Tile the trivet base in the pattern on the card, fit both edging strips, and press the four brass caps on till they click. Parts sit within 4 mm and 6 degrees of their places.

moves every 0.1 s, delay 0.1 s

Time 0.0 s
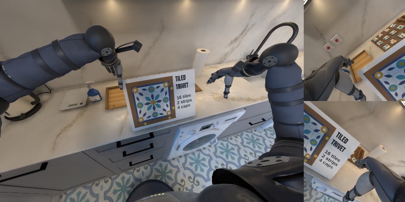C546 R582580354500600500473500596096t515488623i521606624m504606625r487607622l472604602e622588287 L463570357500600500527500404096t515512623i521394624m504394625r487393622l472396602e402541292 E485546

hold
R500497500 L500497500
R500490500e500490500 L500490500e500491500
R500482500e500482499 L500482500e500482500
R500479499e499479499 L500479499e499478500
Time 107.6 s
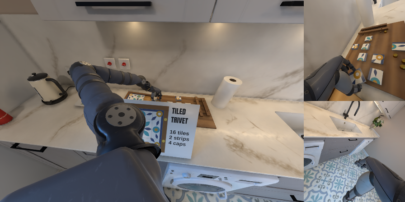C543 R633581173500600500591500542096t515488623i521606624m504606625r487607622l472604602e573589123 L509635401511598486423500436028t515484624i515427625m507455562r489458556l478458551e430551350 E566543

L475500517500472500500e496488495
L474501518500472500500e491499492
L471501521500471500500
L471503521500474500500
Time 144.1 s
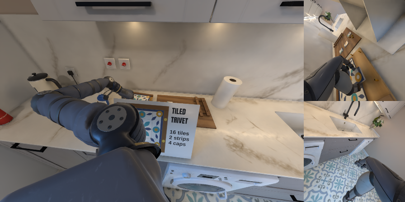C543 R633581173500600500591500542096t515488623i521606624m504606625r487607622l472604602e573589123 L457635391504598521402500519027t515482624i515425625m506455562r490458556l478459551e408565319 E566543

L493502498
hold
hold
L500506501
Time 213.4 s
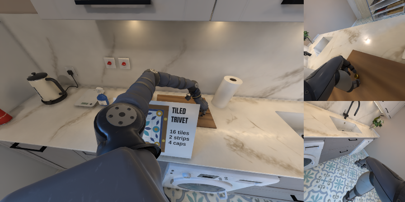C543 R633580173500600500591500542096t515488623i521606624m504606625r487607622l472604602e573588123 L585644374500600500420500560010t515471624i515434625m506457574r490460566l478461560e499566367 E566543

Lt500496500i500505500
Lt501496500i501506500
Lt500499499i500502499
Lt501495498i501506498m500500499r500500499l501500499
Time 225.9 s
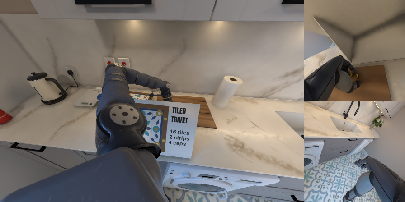C543 R633580173500600500591500542096t515488623i521606624m504606625r487607622l472604602e573588122 L528643365500600500461500592013t515473624i515433626m507457574r491460566l479461559e457558365 E566543

Lt500496500i501506500
Lt499496500i500506500
Li500506500
Lt500497500i501506500
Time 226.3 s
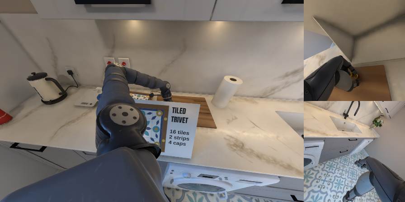C543 R633580173500600500591500542096t515488623i521606624m504606625r487607622l472604602e573588122 L528643365500600500461500592005t515469624i516440626m507457574r491460566l479461559e457558365 E566543

Lt501499500i501504499
Lt501494498i501507497m500500499r499500498l500500499
L500498500t501491497i501508496m500500497r500500497l500500497
L500488500l501500497
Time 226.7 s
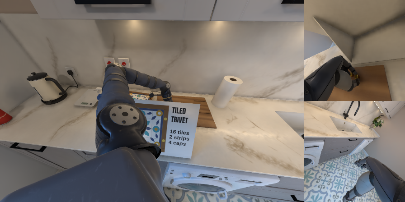C543 R633580173500600500591500542096t515488623i521606624m504606625r487607622l472604602e573588122 L528643365500600500461500592004t515469624i516443625m507457573r490460565l479461559e457558365 E566543

L498476501t500490498i501508498m500500497r500500497
L486472504500502500500t500491498m500500497r500500497l501499498
L471476508500504500500i501509498m500500497l500500498
L459486511500505500500i502510497m500500497r500500497l500500498
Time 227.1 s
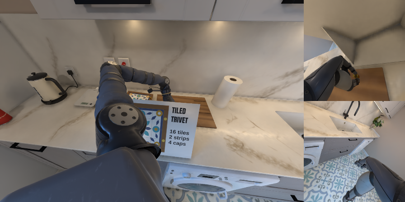C543 R633580173500600500591500542096t515488623i521606624m504606625r487607622l472604602e573588122 L524634366500600500463500593003t515467624i516442626m507457569r490460561l479460555e453556364 E566543

L452495513500506500500m500500497l500500498
L449500514499506501500m500500497r500499497l500499498
L449501515499507501500
L450500514500507500500m500499497l500499498
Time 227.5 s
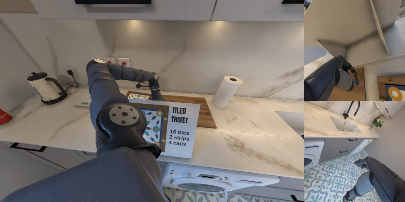C543 R633580173500600500591500542096t515488623i521606624m504606625r487607622l472604602e573588122 L504632371500600500471500596003t515467624i516442626m507456565r491460558l479460553e442552358 E566543

L450500513500506500500t501492498r499499498e480495487
L449500512500506501500
L449500512500507501500
L448500511500507501500r500498499l500499499
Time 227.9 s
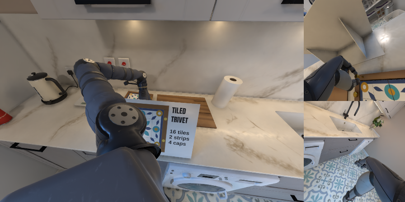C543 R633580173500600500591500542096t515488623i521606624m504606625r487607622l472604602e573588123 L482632377500600500480500598003t515467624i516442626m507455563r490459556l479459551e434549353 E566543

L448500510500507501500
L449502510500506500500
L451505510500506500500
L458508508500505501500
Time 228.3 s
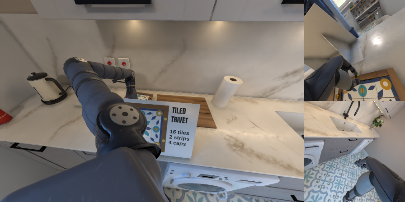C543 R633580173500600500591500542096t515488623i521606624m504606625r487607622l472604602e573588123 L460632381501600500489500599003t515467624i516442626m507455563r490457556l478458550e428546348 E566543

L468509506500503501500
L482506503
L494502501
hold
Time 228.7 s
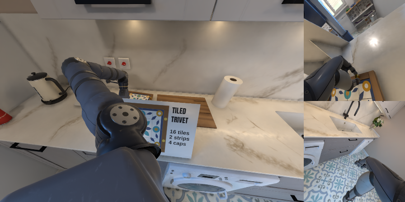C543 R633580173500600500591500542096t515488623i521606624m504606625r487607622l472604602e573588122 L449635383500600500493500600003t515467624i516442626m507455563r490457556l478458550e427546347 E566543

hold
L501501499
L501502499
L501503500
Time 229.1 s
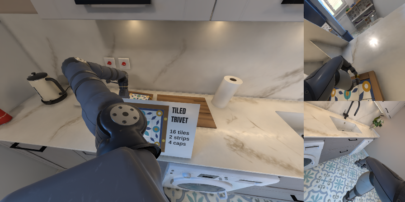C543 R633580173500600500591500542096t515488623i521606624m504606625r487607622l472604602e573588123 L449636383500600500493500600003t515467624i516442626m507455563r490457556l478458550e427546347 E566543

L500504500
L500504500
L500504500
hold
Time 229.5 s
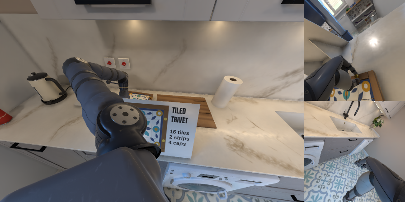C543 R633580174500600500591500542096t515488623i521606624m504606625r487607622l472604602e573588123 L449637383500600500493500600003t515468624i516443626m507455563r490457556l478458550e428546348 E566543

Lt502491497i501508497
hold
hold
L500501500t501494499i501507498
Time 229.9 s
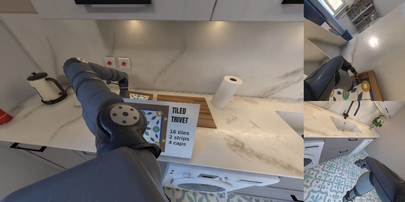C543 R633580173500600500591500542096t515488623i521606624m504606625r487607622l472604602e573588122 L449638383500600500493500600003t516467624i516442626m507455563r490457556l478458550e428546348 E566543

Lt500498500i500503500
L500501500t500501500i500499500
L500500500t500502500i500498500
L500497500t500504499i500497499
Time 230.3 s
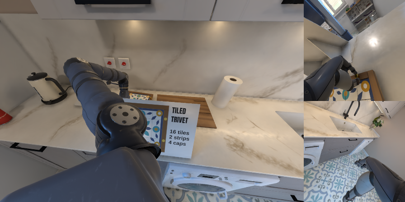C543 R633580173500600500591500542096t515488623i521606624m504606625r487607622l472604602e573588122 L449638383500600500493500600005t516468624i516440626m507455563r490457556l478458550e428546348 E566543

L500495500t500504500i500496500
L499493498t499505500i499493499m500499503r500502504l500502504
L499492497t499502501i499495500m500501504l500501503
L499494494t499501500m499501508r500502507l501502506
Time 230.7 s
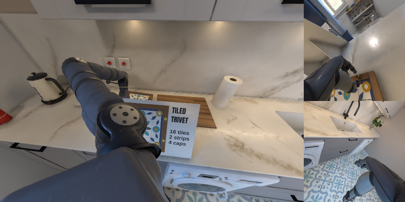C543 R633580173500600500591500542096t515488623i521606624m504606625r487607622l472604602e573588122 L448636382500600500493500600013t516473624i516435625m507455564r490458558l478459552e427546347 E566543

L500496491m499500505l501501503
L501498490m500499504r500500504l500500502
L501501492m500500502r500500502l500500502
L500505495m500500502r500500502
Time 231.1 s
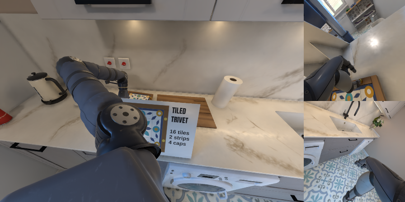C543 R633580173500600500591500542096t515488623i521606624m504606625r487607622l472604602e573588123 L449634379500600500493500600014t515473624i515433626m506456571r490459564l478460556e425544345 E566543

L500508498500501500500m500500502r500500502
L500513500m500500502l500500502
L500518500
L500519500m500500501
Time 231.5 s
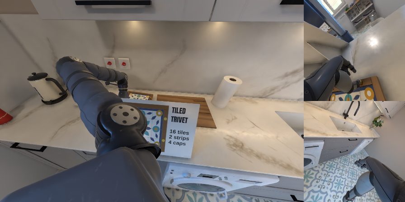C543 R633580174500600501591500542096t515488623i521606624m504606625r487607622l472604602e572588124 L448636379500600502494498600013t516473623i515433626m506456573r490459566l478461559e425544346 E566543

Lt499500502
Lt499498502l501500500
hold
L499516502t499499502
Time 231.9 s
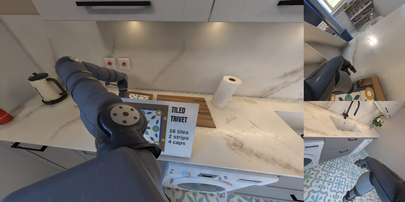C543 R633581174500600501591500542096t515488623i521606624m504606625r487607622l472604602e572588124 L448636379499600504494496600013t516473624i515433626m507456574r490459566l479461560e424544346 E566543

L499507501
L499498502t499500501e500505501
L500496505
L500496507
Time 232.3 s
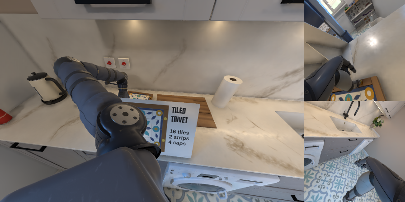C543 R633579173500600500591500542096t515488623i521606624m504606625r487607622l472604602e573588122 L448635378500600502494498600013t515473625i515433626m507456574r490459566l479461559e424544344 E566543

L500498509t500500499
L501501510
L501505508
L500509505t500501500
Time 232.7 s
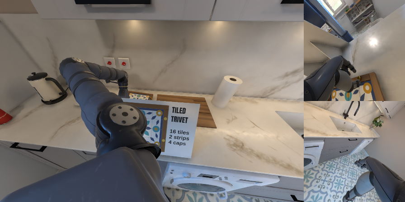C543 R633580174500600501591500542096t515488623i521606624m504606625r487607622l472604602e573588123 L448635382500600500494500600013t515472624i515433626m507456574r490459566l479461559e426546347 E566543

L499509502
L499507500
hold
hold
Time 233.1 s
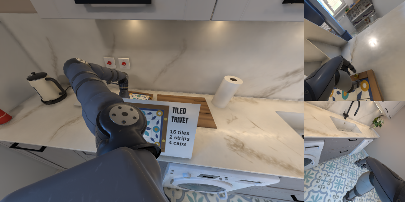C543 R633579173500600500591500542096t515488623i521606624m504606625r487607622l472604602e573588122 L448638383500600500494500600013t515473624i515433626m507456574r490459566l479461559e428547348 E566543

hold
L500501500
Lt500495500i500506500
hold
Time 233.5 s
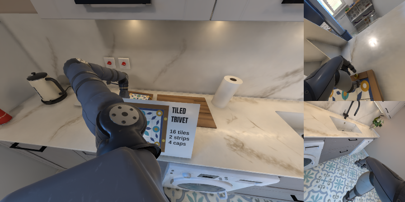C543 R633579173500600500591500542096t515488623i521606624m504606625r487607622l472604602e573588122 L448638383500600500494500600013t515473624i515433626m507456574r490459566l479461559e428547348 E566543

Lt500495500i500507500
Lt500495500i501507500
Lt500495500i501507500
Lt500497500i500502499
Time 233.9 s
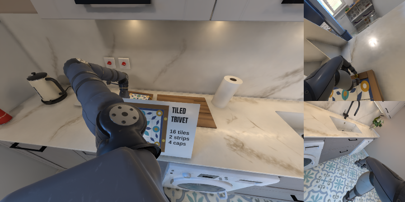C543 R633580173500600500591500542096t515488623i521606624m504606625r487607622l472604602e573588123 L448638383500600500494500600004t515468625i515440626m507456574r490459566l479461559e428547348 E566543

Lt501496498i501507497
Lt501492497i502511496m500500497r500500497l500500497
Lt501491497
L500498501m500500497r500500497
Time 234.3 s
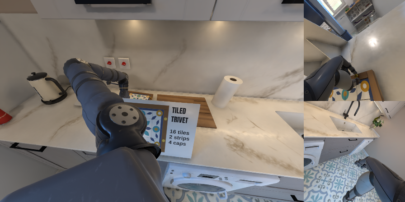C543 R633579173500600500591500542096t515488623i521606624m504606625r487607622l472604602e573588122 L448638383500600500494500600002t515466624i516441626m507456572r490459564l479461558e428547348 E566543

L500496501t501492498m500500497r500500497l501500498
Lm500500497l501499498
Lm500500497r500500497l501499498
Lm500500497r500500497l500500498
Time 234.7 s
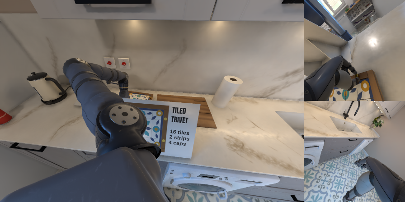C543 R633579173500600500591500542096t515488623i521606624m504606625r487607622l472604602e573588122 L449637383500600500494500600002t515465624i516441626m507456569r490460561l479460555e428547348 E566543

hold
Lt500495498i501509497m500500498l500500499
L500500500t500498499i500503499m500500501r500500501
Lt500501500i500499500l500500501
L500498500t500502500i500498500
L501496500500499500500t500503500i500497500
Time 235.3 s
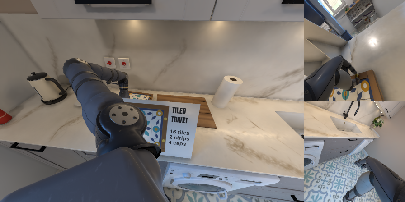C543 R633579173500600500591500542096t515488623i521606624m504606625r487607622l472604602e573588122 L448638383500600500494500600003t515466624i515440626m507456567r491460559l479460553e428547348 E566543

L508491498500497500500t500505500i499496500
L517488496500495500500t500505500i499494499m500501503r500500502l500500502
L532491493500491500500t500504500m500502504
L544497491500487500500i500498499m500501504
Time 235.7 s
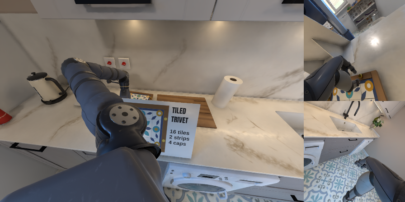C543 R633579173500600500591500542096t515488623i521606624m504606625r487607622l472604602e573588122 L451635382500600500491500600009t515470624i515436626m507456568r491460560l479460554e427546347 E566543

L550500490500485500500r500500502l500500502
L551500490500484499500m500500502
L551500489500484499500r500500502l500500502
L550500489500485500500m499499502r500500502
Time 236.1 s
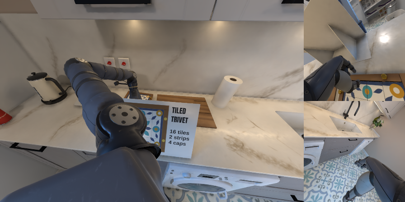C543 R633580173500600500591500542096t515488623i521606624m504606625r487607622l472604602e573588122 L469633379499600500473499596012t515473624i515433625m507457572r491460563l478460557e429547349 E566543

L550500488500485500500l500500501
L550500487500485499500r499500502l501501501
L551500487500484499500l501501501
L550500487500484499500
